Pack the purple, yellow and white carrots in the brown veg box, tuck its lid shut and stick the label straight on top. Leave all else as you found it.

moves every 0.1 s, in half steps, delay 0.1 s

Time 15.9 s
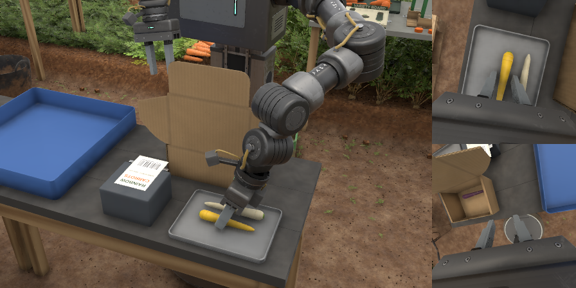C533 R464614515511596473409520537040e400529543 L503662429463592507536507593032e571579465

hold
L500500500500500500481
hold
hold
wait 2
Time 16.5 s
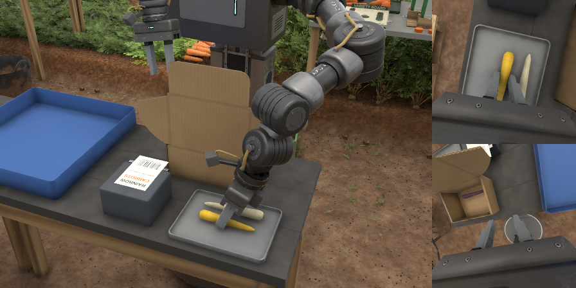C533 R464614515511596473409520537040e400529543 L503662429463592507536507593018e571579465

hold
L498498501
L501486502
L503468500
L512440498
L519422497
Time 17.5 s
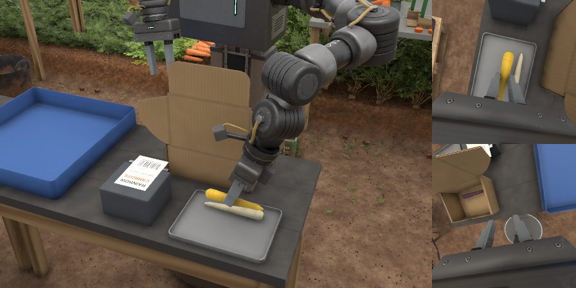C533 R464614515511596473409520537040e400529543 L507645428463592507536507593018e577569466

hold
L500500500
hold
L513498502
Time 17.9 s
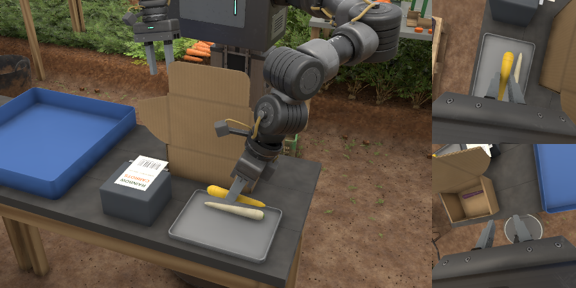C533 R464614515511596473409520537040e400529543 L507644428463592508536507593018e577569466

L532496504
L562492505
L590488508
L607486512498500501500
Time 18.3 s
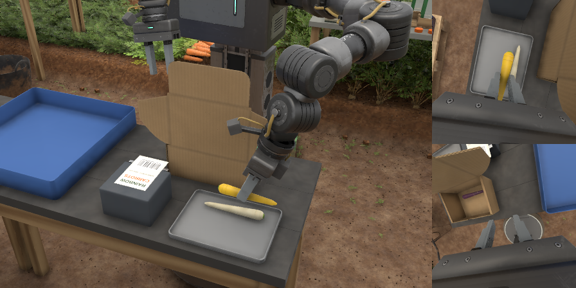C533 R464614515511596473409520537040e400529543 L518643429463593507536507593018e586568468

L614486514
L606486526
L591484546500500500500
L571482571497500500500
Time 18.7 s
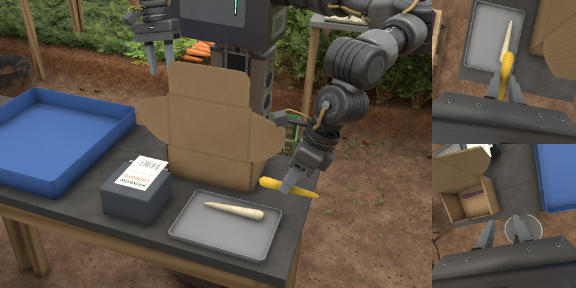C533 R464614515511596473409520537040e400529543 L539640434462592506535508593018e605567475

L556482591
L541482604497500503500
L526482609497500503500
L501484604497500503500
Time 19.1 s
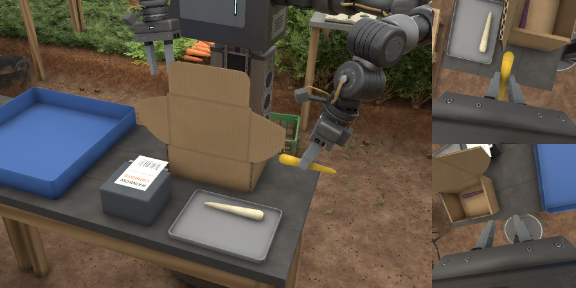C533 R464614515511596473409520537040e400529543 L548637453461592503535512593018e623568488

L471486593496500501500
L437490577496500501500e488490492
L408496559
L394498548498502501500
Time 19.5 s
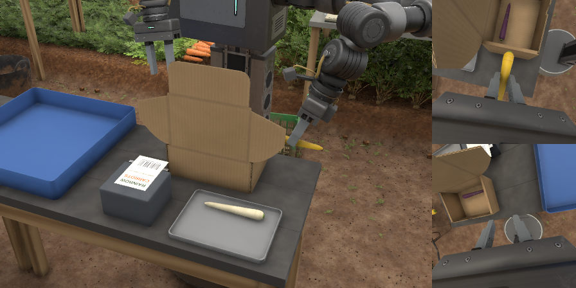C533 R464614515510596473409520537040e400529543 L538634469461592500535515593018e623567488

L390500543
L389500542498500501500
L389498542497500503500
L393502541
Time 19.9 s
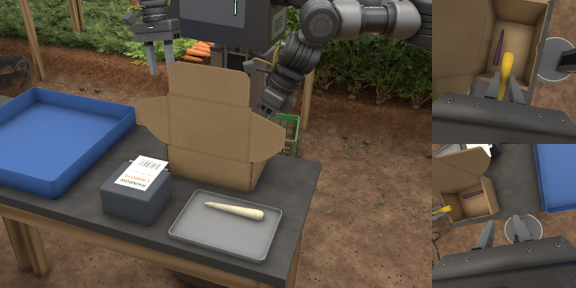C533 R464614515510596473409520537040e400529543 L516635477460592499535516592018e604566475

L399506538e388496454
L418524527498500501500e404506466
L445548510
L472574498
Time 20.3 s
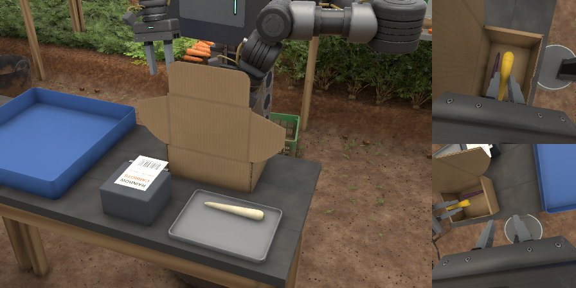C533 R464615515511596473409520537040e400529543 L500639483460592498535517592018e586568468

L488586489
L496586485
L497576487
L497560490
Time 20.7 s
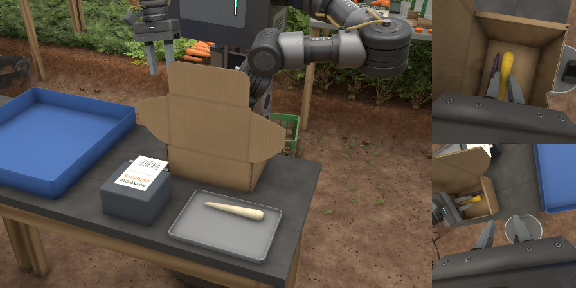C533 R464614515511596473409520537040e400529544 L498656480459591499535517592018e584580468

L498542494
L500524497
L502510499
hold
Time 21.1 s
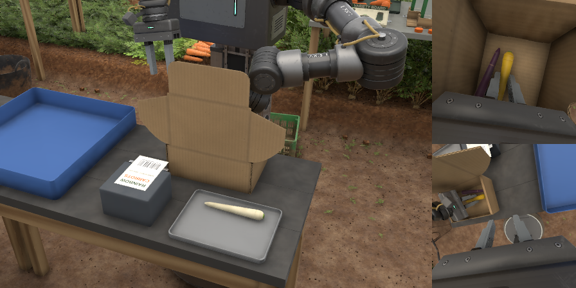C533 R464614515511596473409520537040e400529544 L498662479460591498535517592018e584584468

hold
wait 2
L500500500500500500510
L500500500500500500509
hold
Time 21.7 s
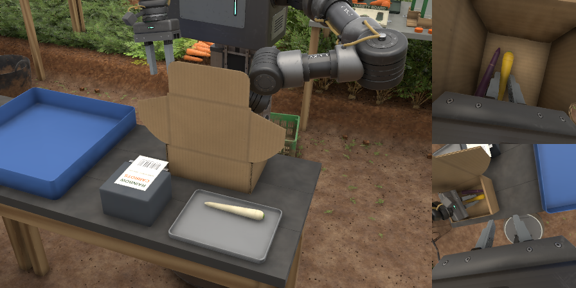C533 R464614515511596473409520537040e400529544 L497662479459591498535517592026e584584468

hold
L500498503
L500486503
L501468504
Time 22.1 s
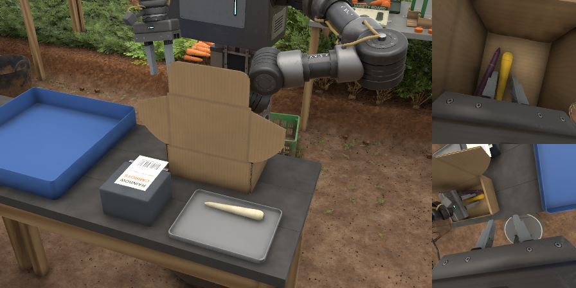C533 R464614515511596473409520537040e400529544 L497661480460591498535517592027e584584468

L503440510e500452494
L507418515
L510402515
L517400511
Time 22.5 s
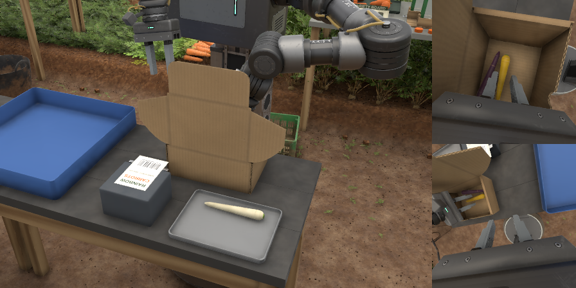C533 R464614515511596473409520537040e400529543 L498649481459591498535518592027e585573467

L541422499502500499500
L568450484
L592478469504500499500
L606492461504500499500
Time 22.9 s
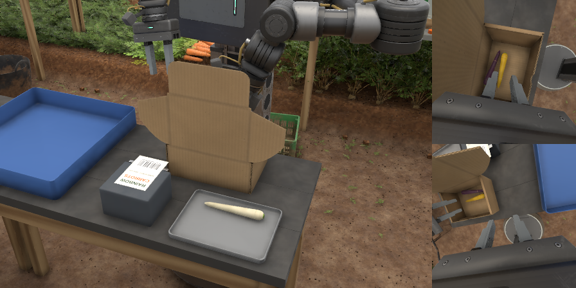C533 R464614515511596473409521537040e400529543 L508635481460592499535517592027e598566472

L611500458504500499500
L611500458504500499500e604498564
L610500460503500497500
L606500458503500497500
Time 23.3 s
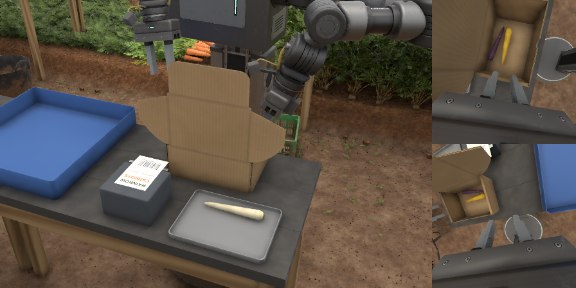C533 R464614515511596473409520537040e400529543 L529635472460592501535514593027e619567484

L597504447506500498500
L579508433507500496500
L546512414509500495500
L513514400509500495500
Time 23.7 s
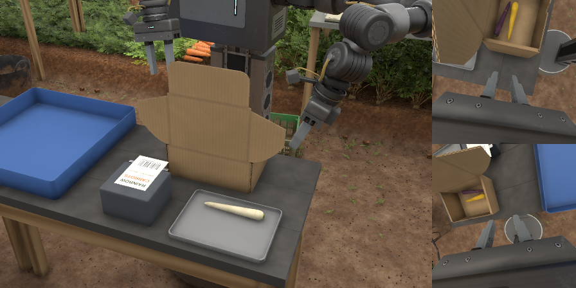C533 R465614515510596473409520537040e400529543 L547635461461592505535510593027e624567489

L482516392507500496500
L461516392506500495500e404484429
L450516398505500496500e391478433
L441514406503500497500e386476439
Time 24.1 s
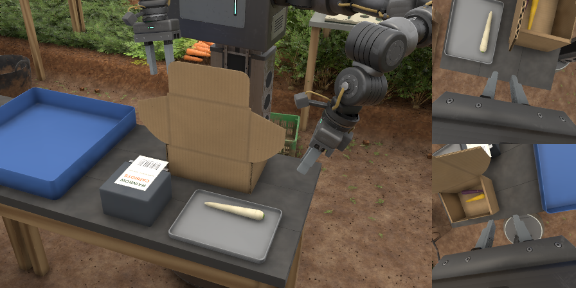C533 R464614515510596473409520537040e400529543 L544638440463592511536503593027e607565477

L425514433503500497500e391492448
L406514467502500496500
L396522504
L401532529
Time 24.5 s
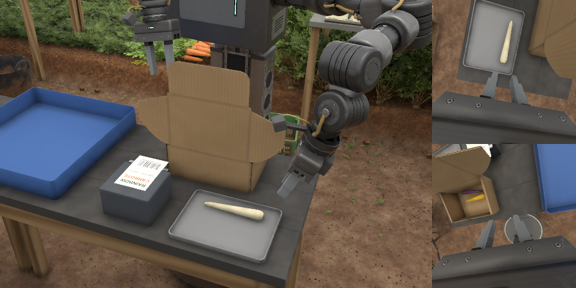C533 R464614515510596473409520537040e400529543 L529641429465593514536500593027e588565468

L422530537500500500500
L443524532
L470512520
L488506510
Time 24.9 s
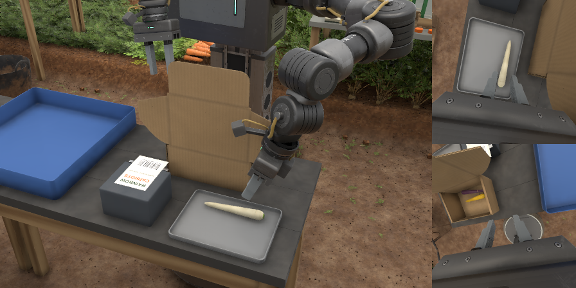C533 R464614515511596473409520537040e400529543 L515647436465593514536500593027e583569467

L498500501
hold
hold
L496514501500500500505
L490530503
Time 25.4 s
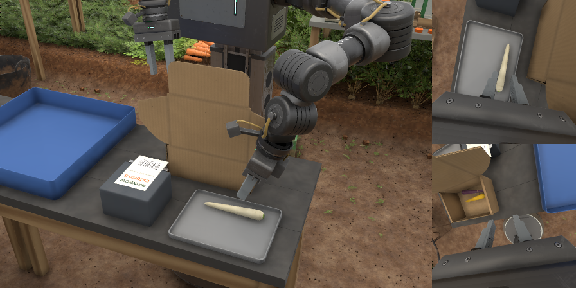C533 R464614515511596473409520537040e400529543 L514647436465593514536500593027e583569467

L487546506
L484552506
L484550506
L485542507
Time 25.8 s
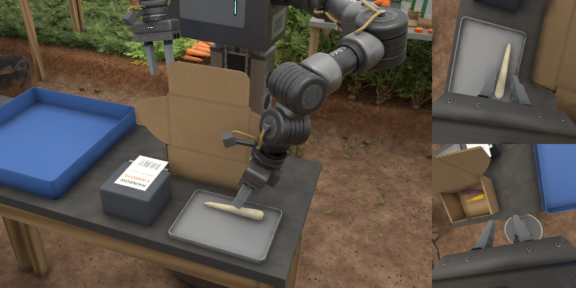C533 R464614515511596473409520537040e400529543 L511656437465593514536500593032e580575466

L488530505
L493520504
L496510501
L498504501
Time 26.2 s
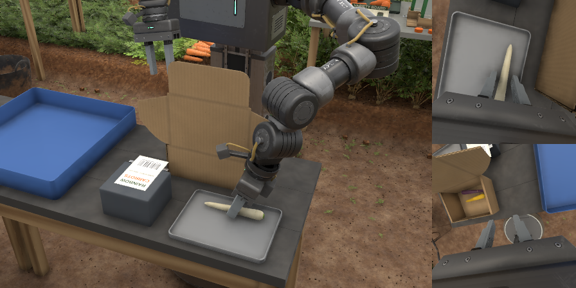C533 R464614515511596473409520537040e400529543 L509662438465593514536500593032e578578466

hold
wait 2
L500500500500500500482
hold
hold
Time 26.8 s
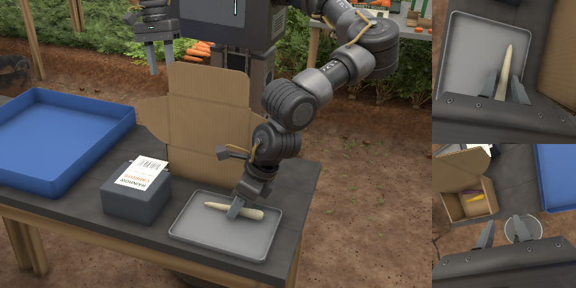C533 R464614515511596473409520537040e400529543 L509662438465593514536500593030e578578466

hold
hold
hold
L501492502500500500496
L501478502
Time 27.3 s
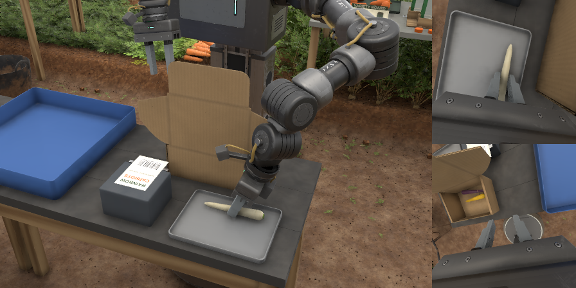C533 R464614515511596473409520537040e400529543 L509662438465593514536500593017e578578466

L506454498
L515430493
L520420493
L520430493
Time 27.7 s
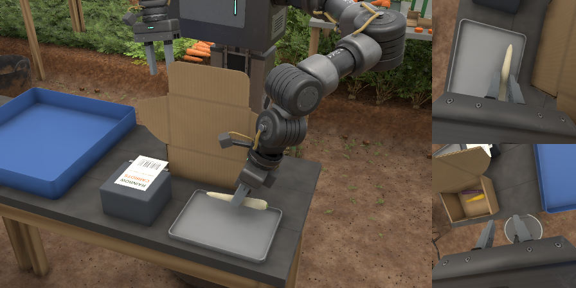C533 R464614515511596473409520537040e400529543 L512650437465593513536500593017e582571467

L515454496
L507478496
hold
hold
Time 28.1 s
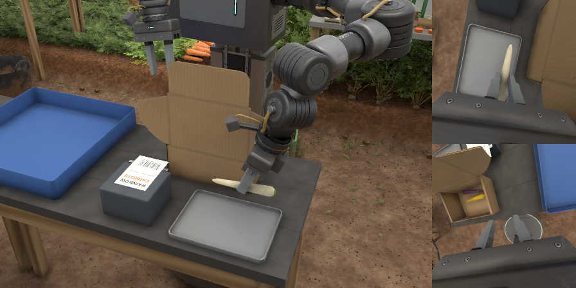C533 R464614515511596473409520537040e400529543 L514644436465593514536500593017e583568467

hold
L518494490
L542488478
L570478462
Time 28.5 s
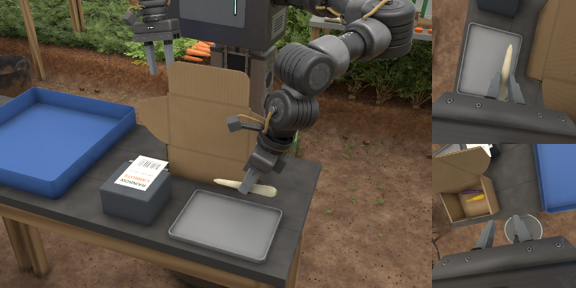C533 R464614515511596473409520537040e400529543 L517643434465593514536500593017e585567467

L589468456e527468511
L598456464e537446516
L595444483500500497500e544438521
L587444513e557450528
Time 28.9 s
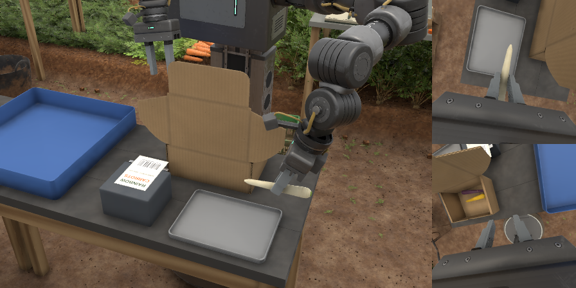C533 R464615515511596473409520537040e400529543 L535635428465593514536500593017e592558470

L574452545502500496500e573458537
L562468576502500496500e590474547
L551480598502500496500
L540488610503500495500
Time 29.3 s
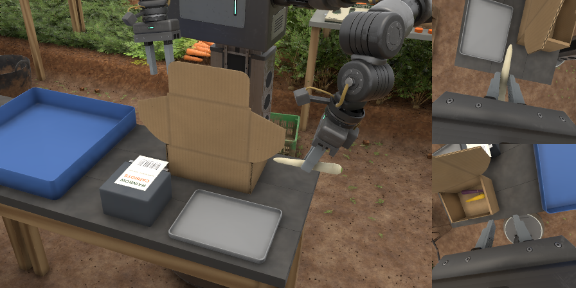C533 R464614515511596473409520537040e400529543 L548628440467594514536499593017e608553479

L529494615
L505504611503500495500
L480514603505500493500
L443516585505500493500
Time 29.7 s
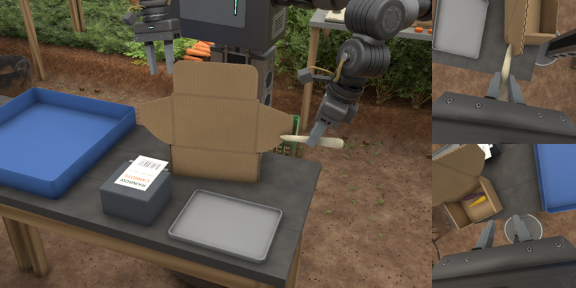C533 R465614515511596473409520537040e400529543 L550629462471595515535496593017e620556486

L415514564e456488469
L394514551503502497500
L390512546503502497500
L387512543
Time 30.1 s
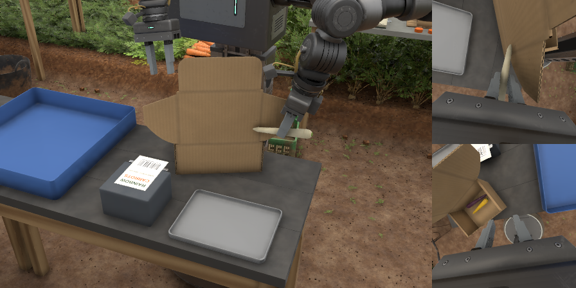C533 R464614515511596473409520537040e400529543 L532632473474595517536493593017e608554478

L387510543502500499500
L390512543502500499500
L399520538500498497500
L421546530
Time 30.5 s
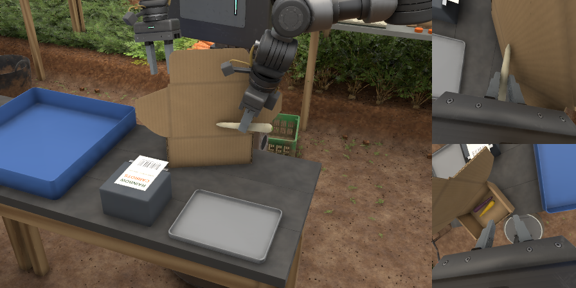C533 R465614515510596473409520537040e400529543 L511634481475595519536491593018e588553470

L450568521
L480582514
L498586510
L506584508
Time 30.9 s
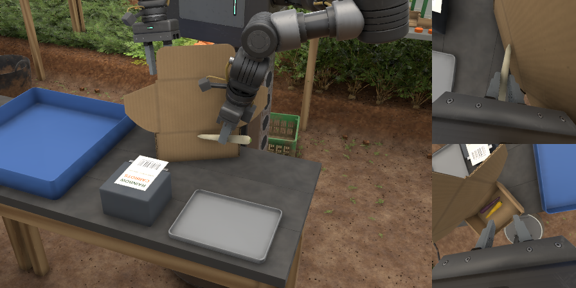C533 R464614515511596473409520537040e400529543 L504649484476595518535491593017e579563466

L505574506
L501554504
L500536503
L501518502
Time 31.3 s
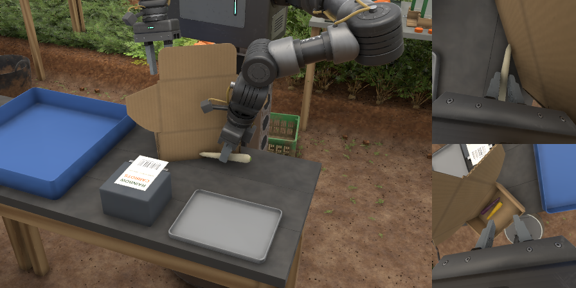C533 R464614515511596473409520537040e400529543 L505660485476595518535491593017e578571466

hold
hold
hold
R497508500498494504500 L501494492
R495518497495486507500 L507486481
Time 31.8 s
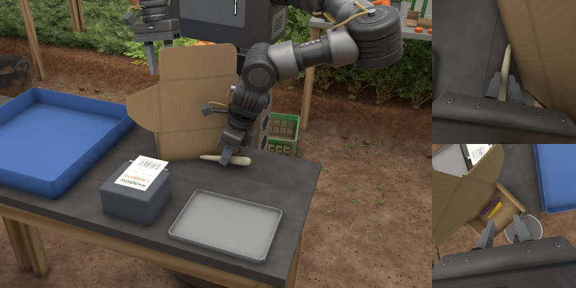C533 R464614515510596473409520537040e400529543 L505661485476595518535491593017e578571466

R490532495493476511500 L521472466e527472504
R488542492492468512500 L538460452e540464511
R487546490490464513500 L556450442e558458516
R487546490490464513500 L570446441
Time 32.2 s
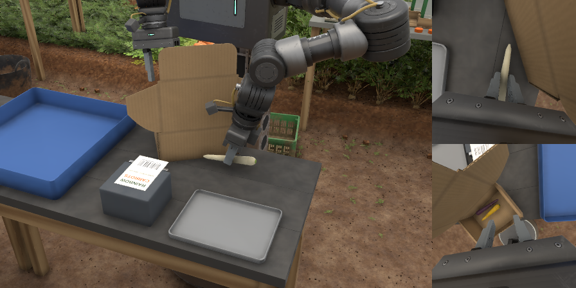C533 R462621514508595470403515520040e400534541 L510655478476595518535491593017e586565468

R487546490490464513500 L583444446
R488544492490464513500 L589446454
R487548490490466513500 L594448463
R488550489492468512500 L600450470
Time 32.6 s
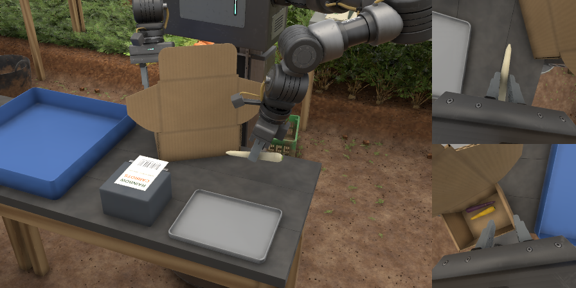C533 R460630512508594466400506494040e399543538 L526645468475595518535492593017e601560474

R491558484494476508500 L603452476
R498562479494486505500 L604456480
R502560477497494503500 L603462489
R504552481 L601470499e564494551
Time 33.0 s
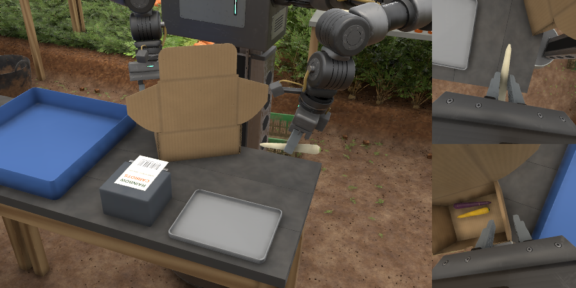C533 R458642508508593463402500480040e398554536 L547635463475595518535492593017e617558484

R504540486 L585482504e553494544
R502528490 L560488507e536492533
R500514494 L531494505
hold
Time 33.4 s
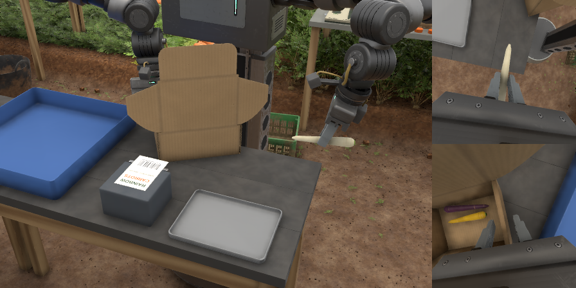C533 R459649505508593463402500479040e398560535 L562632464475595518535492593017e625557491

hold
hold
hold
R500498500500500500494
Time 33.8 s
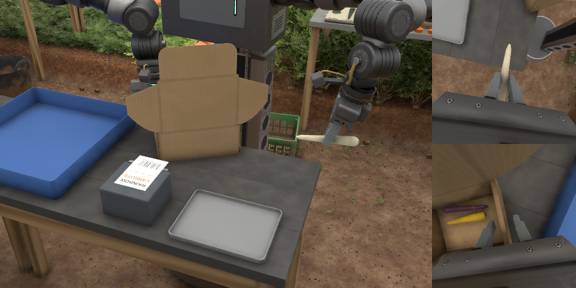C533 R459650505508593463402500479040e398560535 L562632464476595518535491593017e625557491

hold
R500500500500500500494
hold
R500500500500500500494
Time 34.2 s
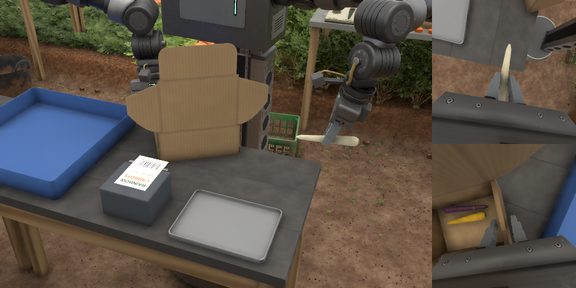C533 R459650505508593463402500479029e398560535 L562632464476595518535491593017e625557491

hold
R500500500500500500494
hold
R498500501500500500494
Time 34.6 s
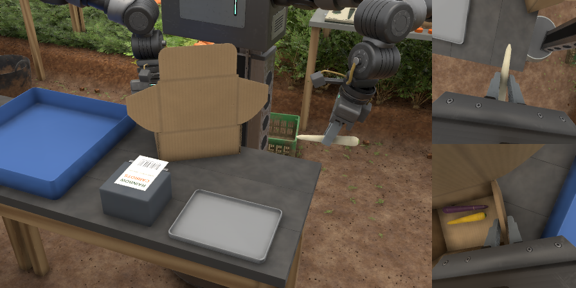C533 R459650505508593463402500479017e398560535 L562632464476595518535491593017e625557491

hold
R498500501500500500497
R500500500
R500500500500500500497
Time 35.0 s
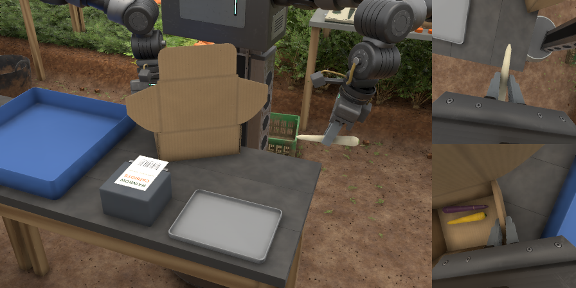C533 R459650505508593463402500479009e398560535 L562632464476595518535491593017e625557491

hold
R502500499500502500500
R505500496500506500500
R511500491500512500500
R515500487500516500500
R520500483500520500500
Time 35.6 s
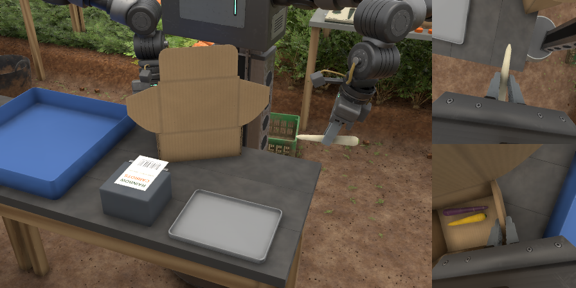C533 R461650504506593463401500486009e402560533 L562632464476595518535491593017e625557491

R523500481500524500500
R524500479500526500500e557486478
R526500478500526500500e560492478
R527500480498526501500e561490480
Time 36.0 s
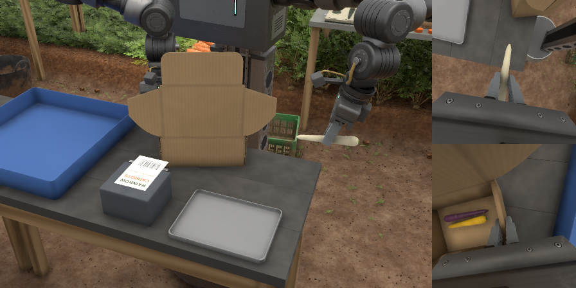C533 R465650500499593463400500503009e412558529 L562632464476595518535491593017e625557491

R529500478500526500500e564480483
R529500478500526500500e571474485
R530500477500526500500
R531500481498524501500
